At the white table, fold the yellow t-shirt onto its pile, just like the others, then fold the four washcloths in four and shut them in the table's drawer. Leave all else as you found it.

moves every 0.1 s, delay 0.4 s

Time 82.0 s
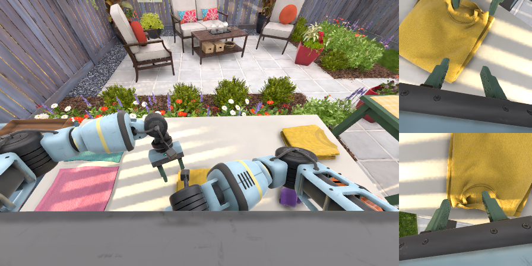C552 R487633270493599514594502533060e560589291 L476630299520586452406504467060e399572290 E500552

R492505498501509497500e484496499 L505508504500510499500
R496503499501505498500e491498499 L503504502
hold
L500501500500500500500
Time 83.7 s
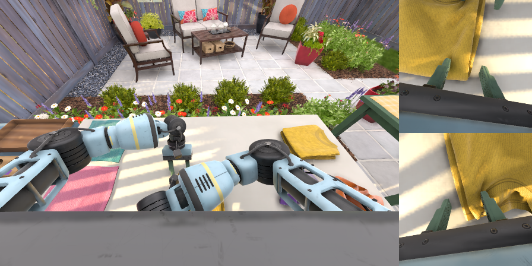C551 R479642272507598517600493501057e546585292 L478641305507584447400507499055e412576294 E500552

R500505500 L499506500
R500505500 L499506500
hold
hold
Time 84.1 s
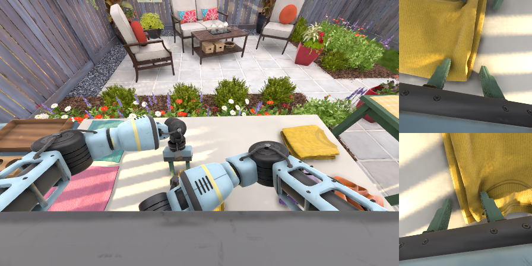C551 R479645272507598518600493501054e546586292 L478644305507584447400507499054e413577294 E500552

hold
hold
R501504500500500501495 L501505500501500502495
R503504500 L503504500
R504504501500500502494 L504504499501499502494
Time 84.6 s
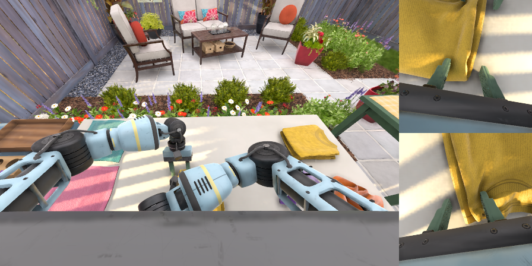C551 R479645272508598518600492501054e546586292 L478644305508584447400508499054e413577294 E500552

R505504501 L504504500500499501494
R504504500499500501495 L504504500500500501500
R504504500 L503505500500500501494
R504505501500500501495 L503505500
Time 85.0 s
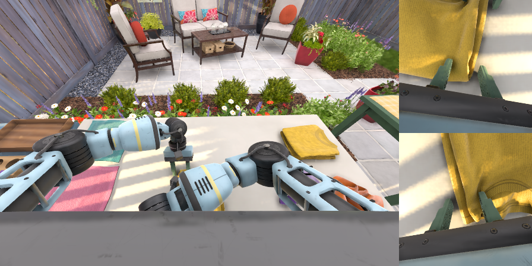C551 R480645272508598518600492502044e547586292 L479643305507584447400508499047e413577294 E500552

R504505501 L502505499501500502494
R504505500500500501494 L502505499
R505505501 L501505500500500501494
R504505501500501500495 L502505500
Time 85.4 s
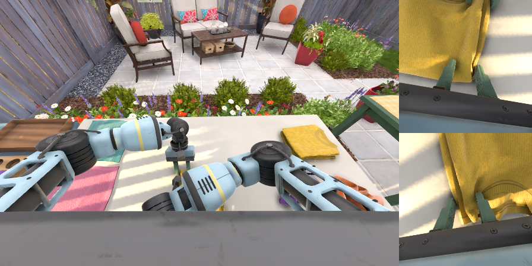C551 R481645272507598518600492502034e548586292 L481643305507584446400508499036e415578294 E500552

R504505500 L502505500500499501494
R505505500499500501495 L503505500
R506505500 L503506500501500501494
R504505500500500500494 L503506500
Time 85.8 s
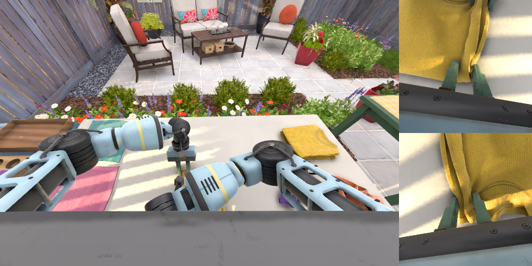C551 R483644272507598518600493501024e549586293 L482643305507584447400508499025e416578295 E500552

L501506500501500501494
R502505501500500500495
L499506500500500501496
R501505500499500500496
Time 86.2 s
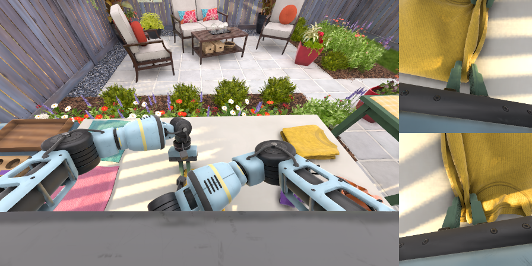C551 R484644272507598518600493501015e551586293 L484643305507584447400508499015e417578295 E500552

hold
hold
L499506500501499501497
R501505500500500500496 L499506500501499501497
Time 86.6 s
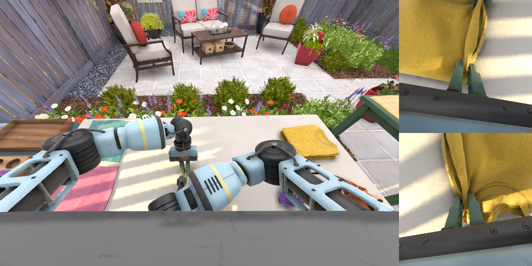C551 R484644272507598518600493502012e551586293 L484643305507584447400508499011e418578295 E500552

L499506500500500501497
L499506500500500501497
L499506500501500500497
R501506501500501500497
R501506501500501500497 L499506500500500501497
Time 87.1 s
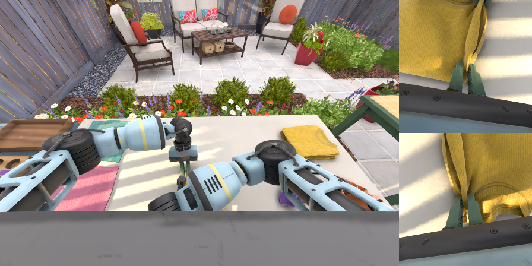C551 R484644272507598518600493502011e551586293 L484643305507584447400507499010e418578295 E500552

hold
R501505500499500500497
hold
R501506501500500501497
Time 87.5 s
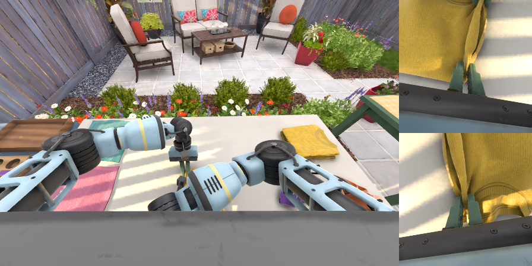C551 R484644272507598518600493501011e551586293 L484643305507584447400508499009e418578295 E500552

hold
hold
R501505500500500500497
hold
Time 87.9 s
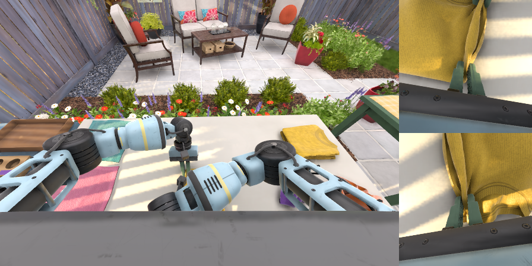C551 R484644272507598517600493502010e551586293 L484643305507584446400507499009e418578295 E500552

R501506500500500500497
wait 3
R501505501 L499505500
R502502500 L500502500
R503497500499501501497 L501498500501500502500
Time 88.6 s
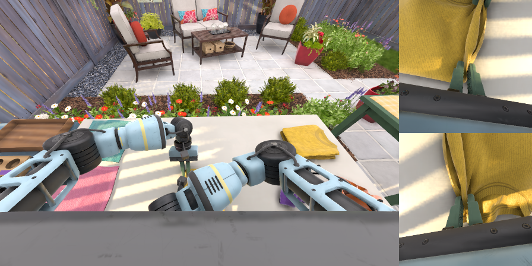C551 R484644272506598518600493502010e551586293 L484643305507584446400507499009e418578295 E500552

R505491500499501503497 L503492500501500503497
R507486500500500503500 L506486500501500503500
R508483500500500502497 L508483500500499502500
R508483500500500501500 L508484500500500502500
R509483500500500501500 L508484500
R510484500500500501500e509490506 L510484500500500501500
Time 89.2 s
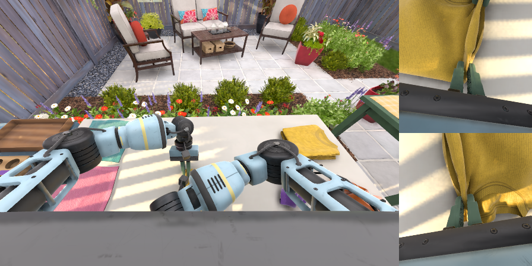C552 R486641272504598517600496501009e555584294 L485640305504585447400504499008e419576296 E500552

R511485500500500501500e508483509 L510484500
R511485501e508478510 L511485500500500501500
R512485501e510482508 L512485500
R512486500499500501500e511489505 L512486501499500501500
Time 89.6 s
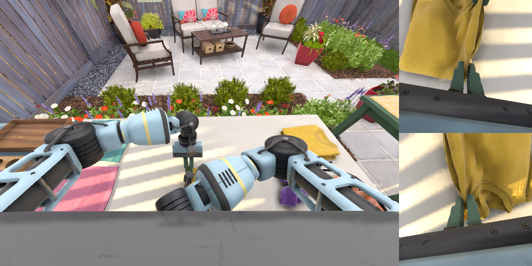C551 R490634272502598517600498501008e558581296 L489633305502585447400502499008e422572298 E500552

R510489500e511494503 L510489501
R507492500 L508492501
R504496501 L504495500
hold
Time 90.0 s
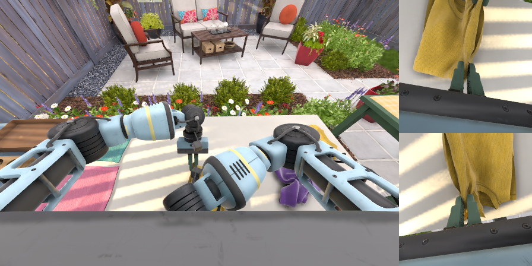C551 R495627272501598518600499501008e563574299 L494626305501585447400501499008e426570300 E500551

hold
hold
hold
hold
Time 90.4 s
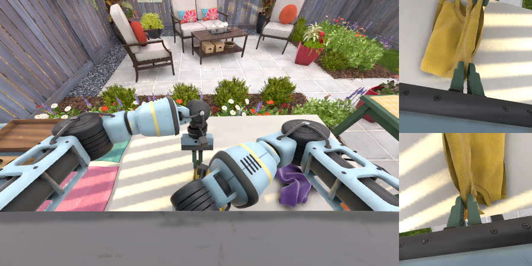C551 R497624272500599517600500501008e565572300 L497623305501585447400500499008e428568300 E500552

hold
R503494500e501488504 L504494501
R507486500e503477507 L509486501
R511478502e507476507 L514478502
R513473502e511478505 L517473503
R514472504e513469506 L517472504
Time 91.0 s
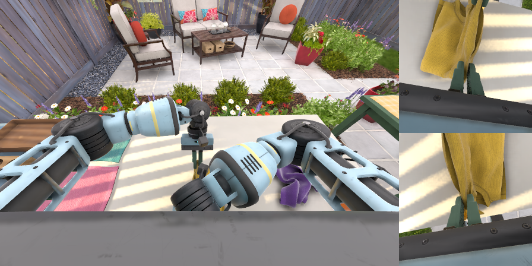C551 R498623272500599517600500501008e565570300 L497622305501585447400500499008e429568300 E500552

R514474505500499500500e514466505 L514474505
R514478505500498500500 L509478505500498500500
R513480506500497500500 L505480505501496500500
R513482508500493499500 L502482506500492500500
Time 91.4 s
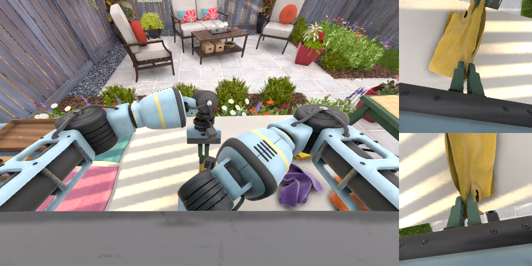C551 R503612274500599517600500501008e569558303 L504611307501585447400500499008e434562302 E500552

R513484509500488499500 L500484507500489500500
R513485511500486500500 L499485508500487500500e489490501
R513486512500486500500 L498485508500486500500
R513486513501486500500 L497486509500486500500
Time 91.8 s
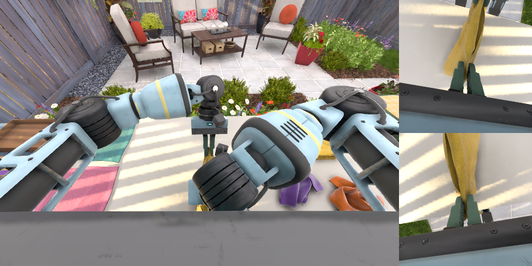C551 R509603276499599517600500507008e577550303 L507602309504585447400500493008e436558303 E500552

R513487514500486500500 L496488509500486500500
R513488516500486500500 L496488510500486500500
R513489517500487499500 L497489510500486500500
R512490518500486499500 L497490511500486500500
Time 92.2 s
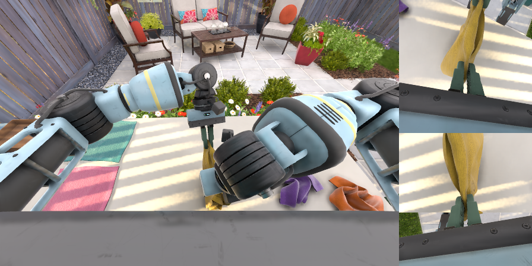C551 R514596281495598517596500528008e588545301 L506595313514585449404500473007e431554304 E500552

R512491518500486500500 L497491511500486500500
R512493519501486500500 L498493511500486500500
R512494519501486500500 L499494511500486500500
R511495519500486500500 L500496511500486500500
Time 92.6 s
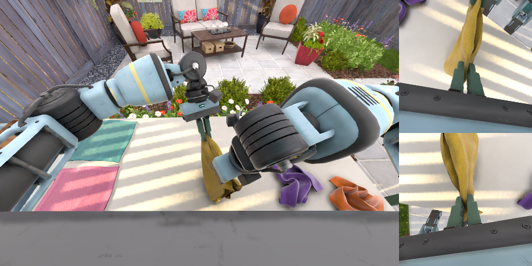C551 R520591289492599515588500548008e599543296 L504590317525585454412500453007e425552303 E500552

R511496519500486499500 L501496512500486500500
R511497520500486499500 L502497512500487499500
R511497522500487500500e512498492 L502497512500487499500
R511497523500487500500 L502497512500486500500
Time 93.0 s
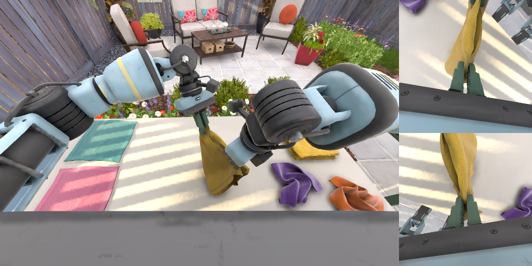C551 R525589297488598513576500565008e608542292 L504588322534585460424500435007e421551303 E500552

R511497524501486500500 L503497513500486500500
R510497525501486500500 L503497513500486500500
R510498525500486499500 L503498513500486500500
R510498526500486499500 L504498514500486500500e498494500
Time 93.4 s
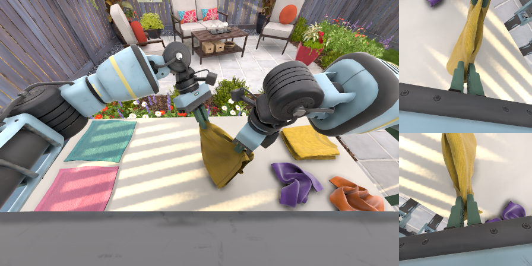C551 R530587306486599510561501579008e613542288 L504586327542585467439500421007e419551302 E500552

R510498527501486500500 L504498514500486500500
R511498529501486500500 L505498514500486500500
R510498529500486500500 L505499514501486500500
R509498530500486500500 L506498515501487500500
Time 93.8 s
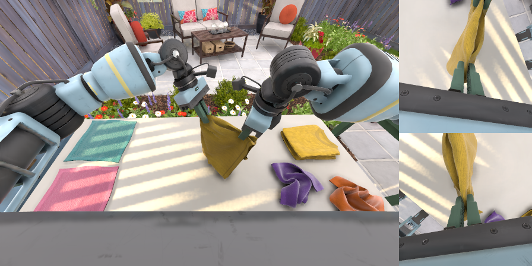C551 R534586317485599507544500590007e614542287 L506585333548585477457500410007e418549302 E500552

R509499531500486500500 L505498515500487500500
R510499532501486499500 L506499515500486500500
R510499533501486499500 L507500515500486499500
R509498534501486500500 L507499515500486499500
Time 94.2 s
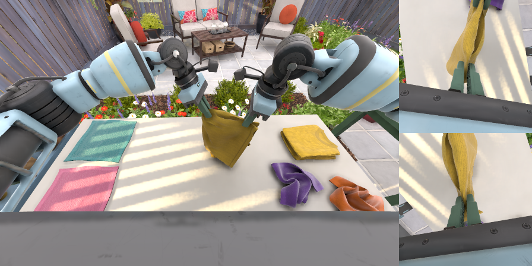C551 R539585330483598504524500597007e613543288 L508584340551585488476500403007e418548302 E500552

R509499533500487500500 L507499516500487500500
R507500527500489500500 L506499513501489500500
R505500520501492500500 L504500509501492500500
R503499510 L502500504500496500500
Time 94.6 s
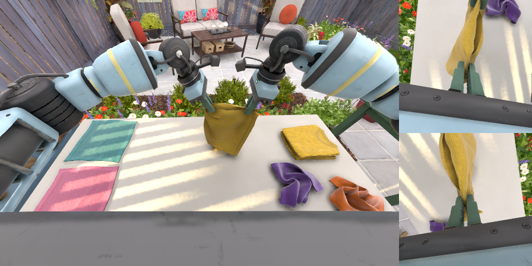C551 R543585344482598500503500600007e607543292 L511584346553585498497500400007e420547303 E500552

R501499503
hold
L500500500
hold
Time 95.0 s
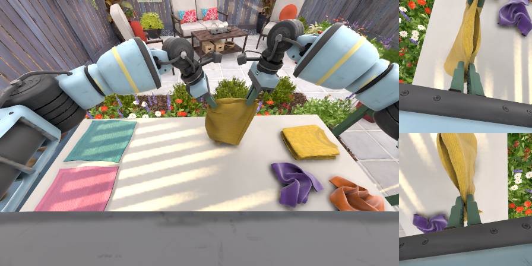C552 R546585353482598498491500600007e602543295 L513584350553585505509500400007e422546303 E500552

hold
hold
R500500500500499500500
hold
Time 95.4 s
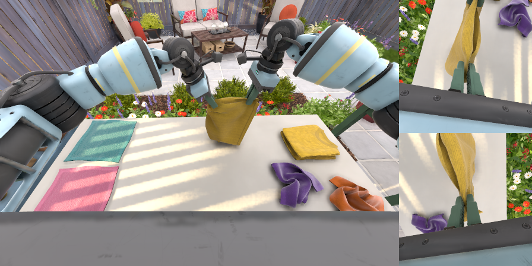C551 R546585353482598499491500600007e602543295 L513584350553585505509500400007e422546303 E500552

hold
hold
hold
hold
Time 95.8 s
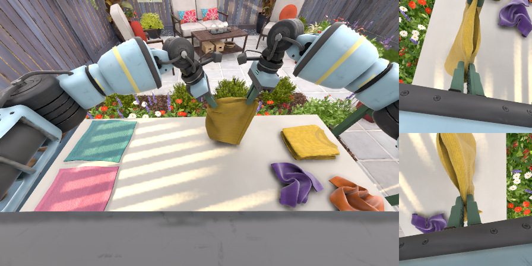C551 R546585353482598499491500600007e602543295 L513584350553585505509500400007e422546303 E500552

hold
hold
hold
hold
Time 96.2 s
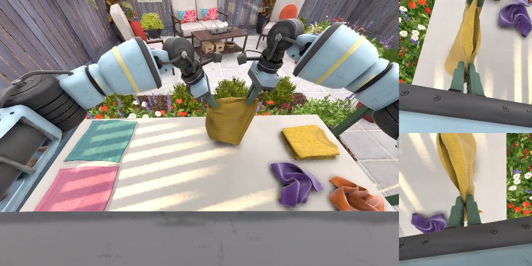C551 R546585353482598499491500600007e602543295 L513584350553585505509500400007e422546303 E500552

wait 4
B500498500
B500496500
B500493500
B500490500
B500486500
B500483500
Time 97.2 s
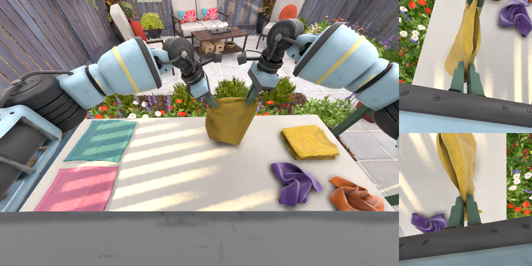C551 R546585353483598499491500600007e603543295 L513584350553585505509500400007e422546303 E500552

B500481500
B500479500
B500476500
B500473500
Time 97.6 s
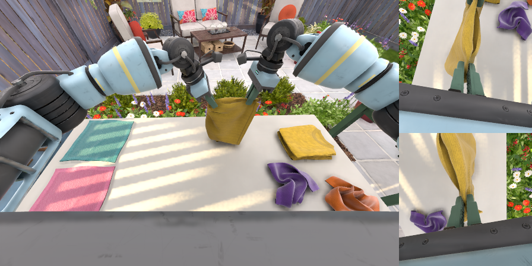C551 R546585353483598499491500600007e603543295 L513584350553585505509500400007e422546303 E500552

B500471500
B500470500
B500468500
B500466500
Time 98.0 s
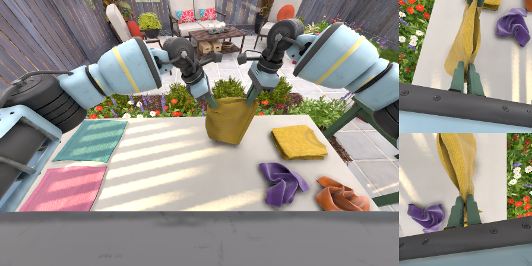C551 R546585353483598499491500600007e603543295 L513584350553585505509500400007e422546303 E500552

B500464500
B500463500
B500462500
B500462500
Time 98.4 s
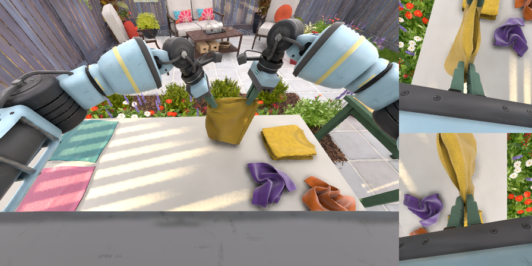C551 R546585353483598499491500600007e603543295 L513584350553585505509500400007e422546303 E500552

B500461501
B500461501
B500461500
B500461500
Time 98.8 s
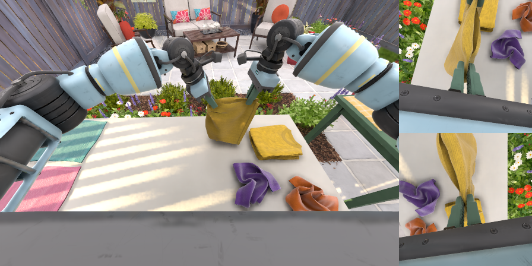C551 R546585353483598499491500600007e602543295 L513584350553585505509500400007e422546303 E500552

B500461500
B500462500
B500462500
B500464500
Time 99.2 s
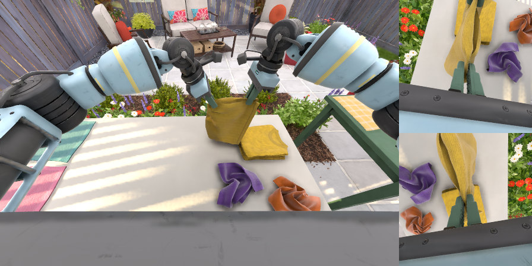C551 R546585353483598499491500600007e602543295 L513584350553585505509500400007e422546303 E500552

B500466500
B500467500
B500468500
B500470500
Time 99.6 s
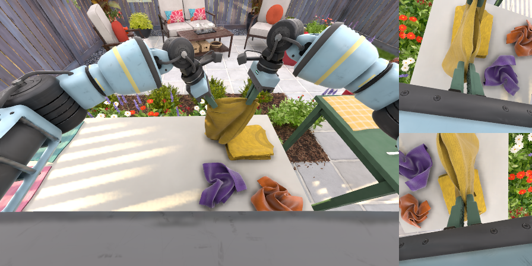C551 R545585353482598499491500600007e602543295 L513584350553585505509500400007e421546303 E500552

B500473500
B500475500
B500477500
B500480500
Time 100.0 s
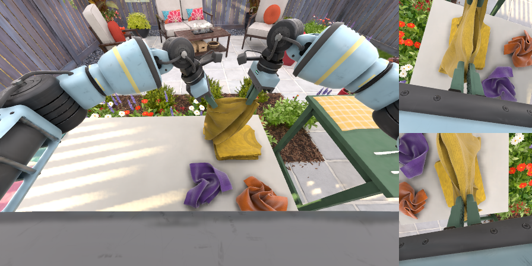C551 R546585353482598499491500600007e602543295 L513584350553585505509500400007e422546303 E500552

B500483500
B500486500
B500489500
B500492500
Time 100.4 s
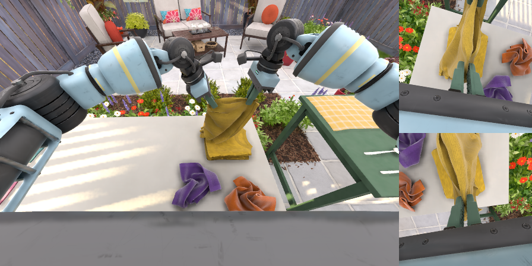C551 R545585353482598499491500600007e602543295 L513584350553585505509500400007e421546303 E500552

B500494500
hold
hold
hold
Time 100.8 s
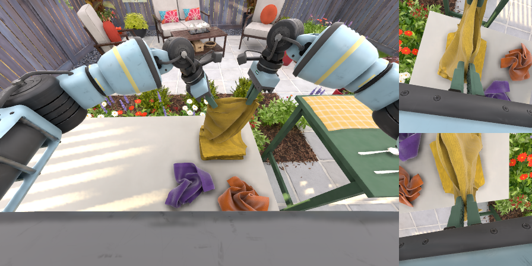C551 R546585353482598499491500600007e602543295 L513584350553585505509500400007e422546303 E500552

hold
hold
hold
R500493501502500500500 L500493501502500500500
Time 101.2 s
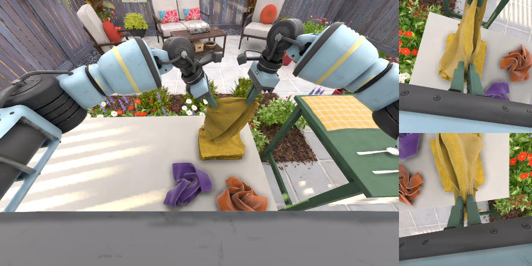C551 R546585353482598499491500600007e602543295 L513584350553585505509500400007e422546303 E500552

R499485501504501500500 L499485503504501500500
R499475502507502500500 L498476504507502500500
R499470502508502501500 L498470505508502501500
R499467502509502501500 L499467506509502501500
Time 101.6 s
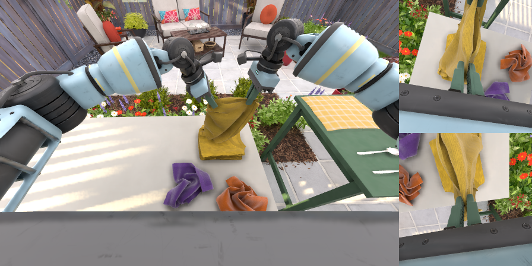C552 R546584353482598500491499600007e602542294 L513583350553585505509501400007e421545303 E500552

R499467503509502500500 L499467506509502500500
R498466503509502500500 L498467506509502500500
R498466503509503501500 L498467506509502500500
R499467503509503501500 L499467505510502500500
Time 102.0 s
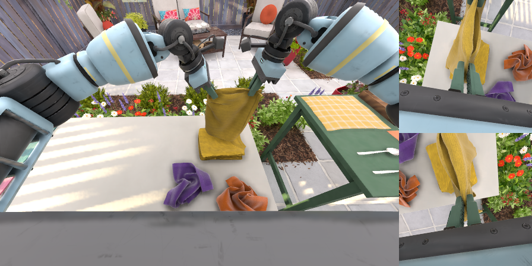C551 R545571354482598511494487599007e605537293 L512570353552584514505513401007e421539303 E500552

R499468503509502500500 L499468505509502500500
R499473502508502500500 L499473505507502501500
R499481501505501500500 L499481504505501501500
R500490501503501500500 L500491502503500500500
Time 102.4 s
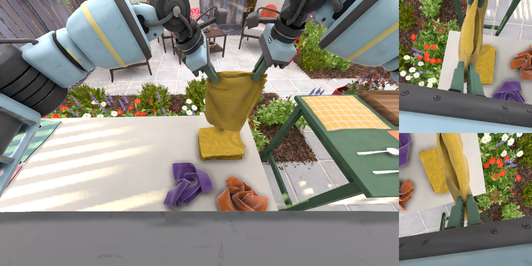C551 R545557356482595525498474597007e606531292 L511556355553582523502526404007e420532302 E500552

R500497501501500500500 L500497501501500500497
L500500500
hold
hold
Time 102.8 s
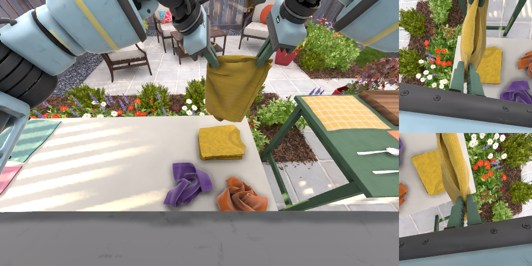C551 R544548357483593534500466594007e606528291 L511547357553580529500534406007e420527302 E500552

hold
hold
hold
hold
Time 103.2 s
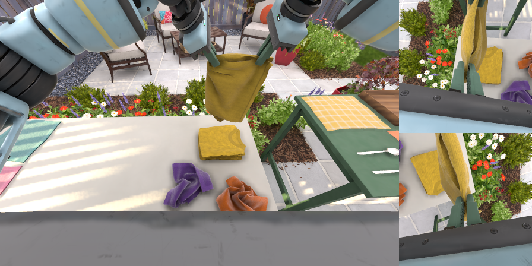C551 R544548357483593533499466594007e606528291 L511547356553580529500534406007e421527301 E500552

hold
B500502500
B500504500
R499500500 B500507500
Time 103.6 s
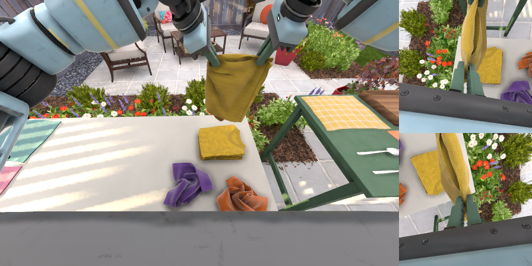C551 R544548357483593533499466594007e606528291 L511547356553580529500534406007e421527301 E500552

B500511500
B500514500
B500516500
B500519500
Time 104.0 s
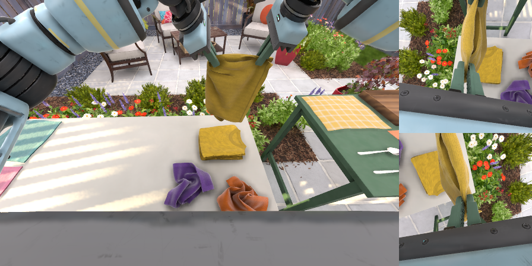C551 R544548357483593533499466594007e606528291 L511547356553580529500534406007e420527301 E500552

B500522500
B500524500
B500526500
B500528500
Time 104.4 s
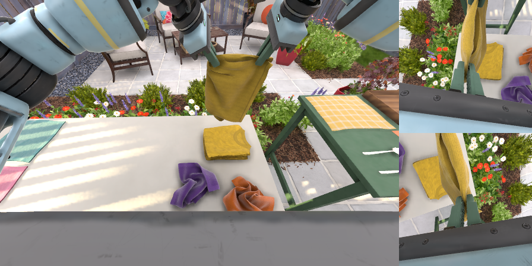C551 R544548357483593533499466594007e606528291 L511547356553580529500534406007e420527301 E500552

B500531500
B500533500
B500534500
B500535500
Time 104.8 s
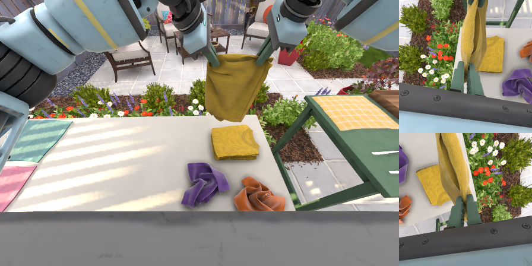C551 R544548357483593533499466594007e606528291 L511547356553580529500534406007e420527301 E500552

B500537500
B500538500
B500538500
B500539500
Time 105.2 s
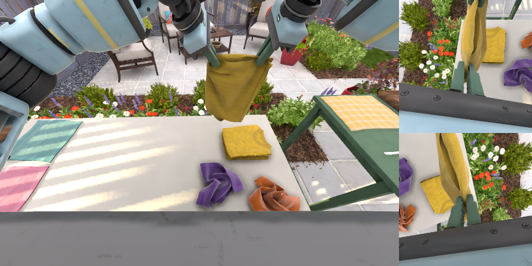C551 R544548357483593533499466594007e606528291 L511547356553580529500534406007e421527301 E500552

B500540500
B500539500
B500539500
B500539500
